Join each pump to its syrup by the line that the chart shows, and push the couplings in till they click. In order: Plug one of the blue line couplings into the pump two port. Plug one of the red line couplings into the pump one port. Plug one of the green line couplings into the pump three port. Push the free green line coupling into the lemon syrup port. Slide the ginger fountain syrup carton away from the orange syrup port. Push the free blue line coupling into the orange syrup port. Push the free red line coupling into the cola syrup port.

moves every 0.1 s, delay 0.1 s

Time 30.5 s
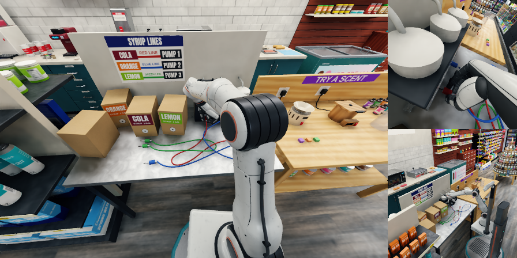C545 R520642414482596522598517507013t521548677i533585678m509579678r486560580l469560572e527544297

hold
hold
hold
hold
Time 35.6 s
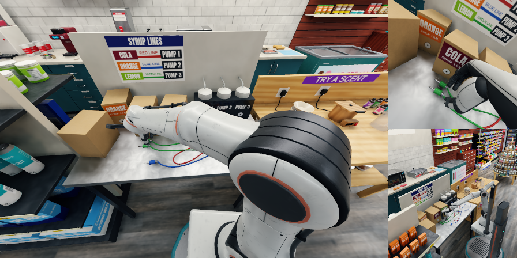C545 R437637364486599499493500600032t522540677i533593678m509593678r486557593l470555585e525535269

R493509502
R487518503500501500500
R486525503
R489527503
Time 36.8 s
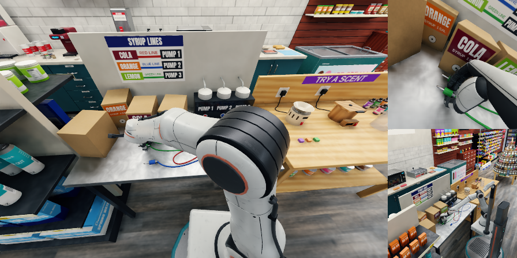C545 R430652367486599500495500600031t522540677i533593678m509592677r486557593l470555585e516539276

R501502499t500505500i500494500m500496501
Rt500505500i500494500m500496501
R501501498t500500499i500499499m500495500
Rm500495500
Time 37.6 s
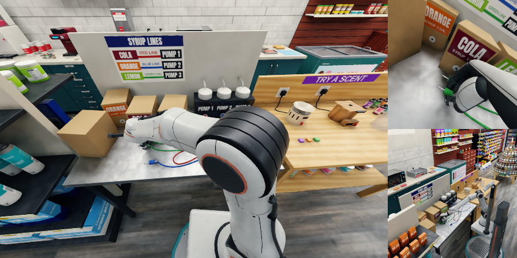C545 R430652367487599499494500600020t522544676i534586678m509583678r486557593l470555585e516539276

R502499499t502526491i498488496m499489495r500500496
Rt502522493i498487496r500500496l501501496
Rt501515495i499492497m499493497r500500496l501501497
Rt501515496i499492498m500494498r500500496l501501497
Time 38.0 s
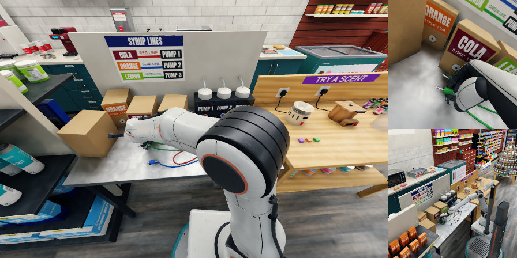C545 R431652367486599499495500600014t522549675i534585678m508582676r486557589l470556580e516539276

Rr499501496l500500497
Rr499501496l500500497
Ri498491497m500493497r500501496l500501497
R500498500
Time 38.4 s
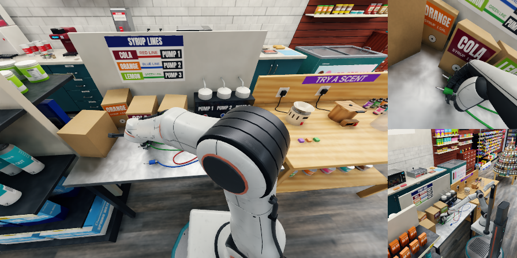C545 R431652367486599499495500600014t522549676i534586678m509583677r486558584l470557576e516539276

Rt501516495i498490497m500492497r500502498l500501498
R501499500
Rr499502498l500501498
hold
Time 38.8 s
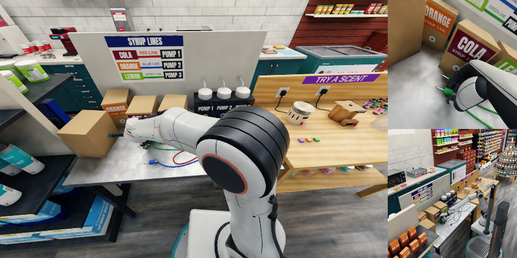C545 R430652367486599499495500600014t522549676i534585678m509583677r486559581l469559573e516539276

hold
hold
R502489499
R505478498500501500500
R515469497500505501500t502518495m499492497r500501500
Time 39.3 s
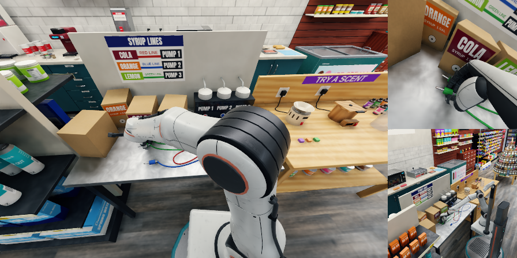C545 R431651367486599499495500600014t521549676i534585678m509583677r486560579l469559572e517538276

R527469496500508501500
R541473498500511501500i498490497
R552481500500514500500t502521493i498488496m499490496
R556489501500516500500t502523492i498486496m499488495
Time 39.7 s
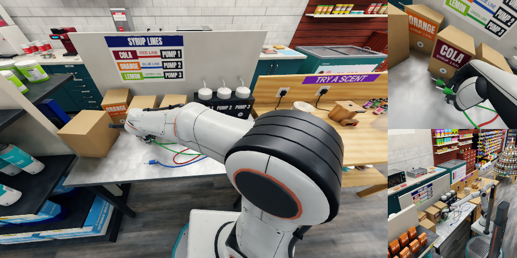C545 R442638366484599501506500600014t522549676i533586678m509583678r486561580l469559572e526535268

R557495502499516500500t502525491i498485495
R559498503499516499500
R559499503499517499500
R559500504499517499500
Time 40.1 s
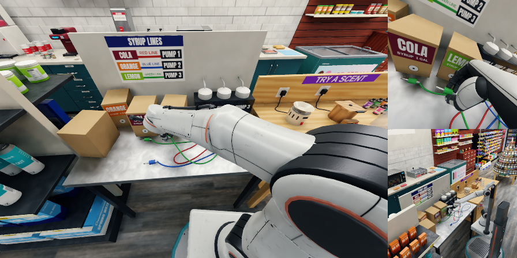C545 R466634368484599505530500596013t522549676i534585678m508582678r486561580l469559572e536533260

R558500506499517499500
R559501508499517499500
R557501509499517499500
R558500511499517499500
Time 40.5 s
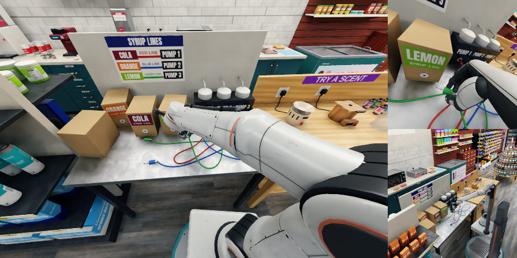C545 R491634371484598508553502585013t522549676i534585678m508582678r486561580l469559572e541533254

R557500511499516499500
R558501512499516499500
R556501511499516499500
R557501512499517499500
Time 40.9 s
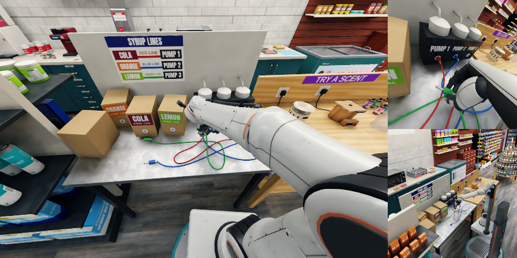C545 R516634376485598509572505569013t522549676i534585678m508582678r486561580l469559572e541533253

R557501512499517499500
R557500512499517499500
R558501512499517499500
R556501512499516499500
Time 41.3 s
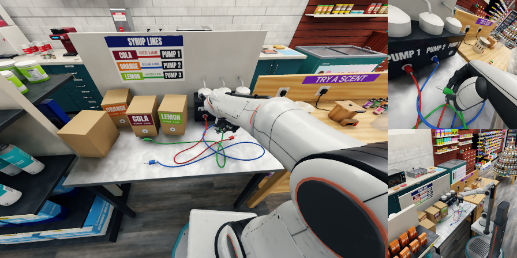C545 R541635381486598511587507549013t522549676i534585678m508582678r486561580l469559572e539533258

R557502512499517499500
R557504514500517499500
R554508516500516499500
R548512519499514499500
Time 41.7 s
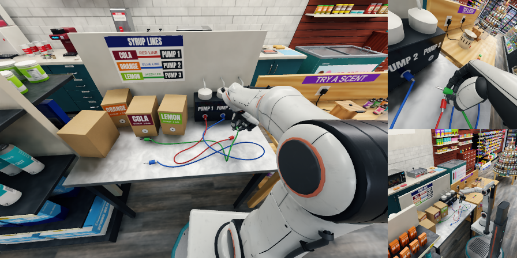C545 R565636387488598512596509526013t522549676i534585678m508582678r486561580l469559572e540534268

R538515521499511499500
R524512522500508498500
R511507522501504498500
R504503513
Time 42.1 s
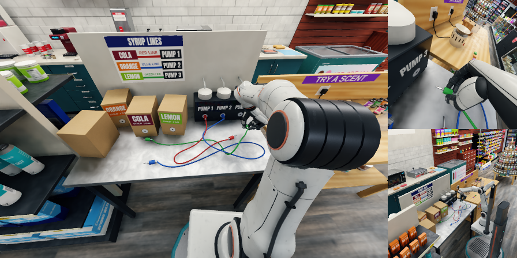C545 R582641396489599512599510509013t522549676i534585678m508582678r486561580l469559572e543538284

R501501504
hold
hold
hold
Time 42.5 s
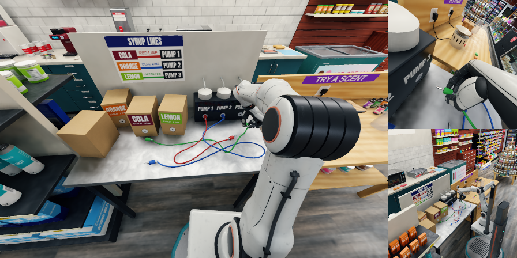C545 R583642400490599513599509508013t522549676i534585678m508582678r486561580l469559572e544539288

hold
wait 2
R499499498
hold
R500499499
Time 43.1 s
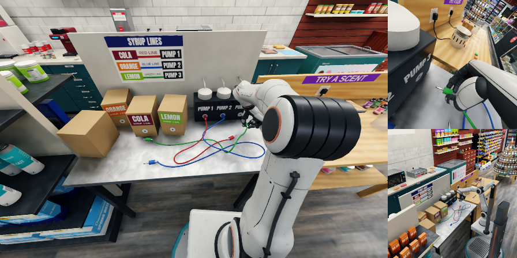C545 R583642399491599513599508508013t522549676i534585678m508582678r486561580l469559572e544539287

hold
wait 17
R499500508501503500500
R497500517501506500500
R496501524501506500500
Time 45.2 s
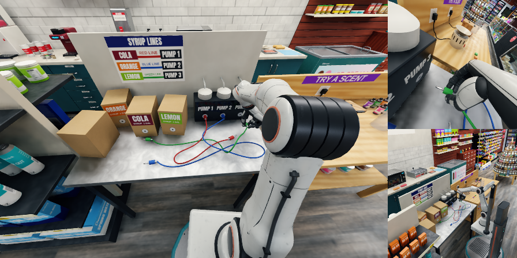C545 R583642401491599514599508506013t522549676i534585678m508582678r486561580l469559572e544539289

R496500526502505500500
R498500521502503500500
R499499515
R499499510
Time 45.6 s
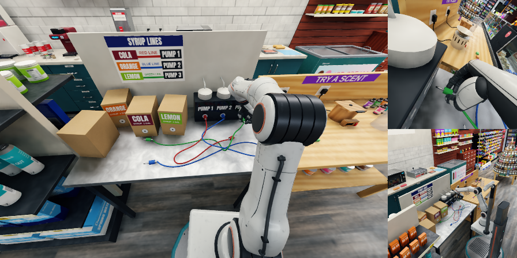C545 R581643411492598516600508498013t522549676i534585678m508582678r486561580l469559572e544544299

R499499506
R500499504
R500498504
R499497504
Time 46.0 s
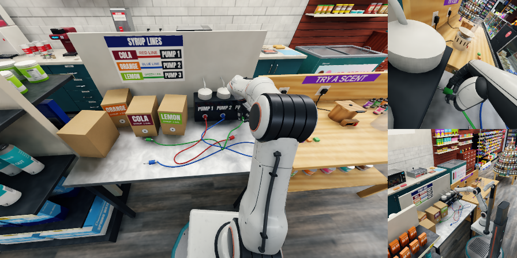C545 R581643415492598516600508498013t522549676i534585678m508582678r486561580l469559572e544546302

R499497504500500500500
R499498504
R499499505
R500500504
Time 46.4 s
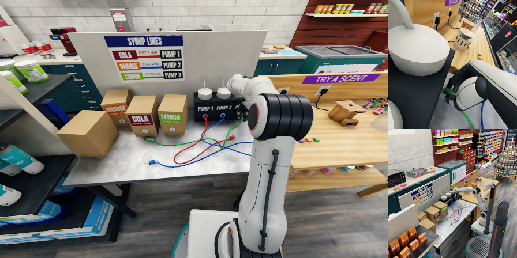C545 R581642417492598516600508498013t522549676i534585678m508582677r486561580l469559572e544547303

R500499505
R500499504
hold
hold
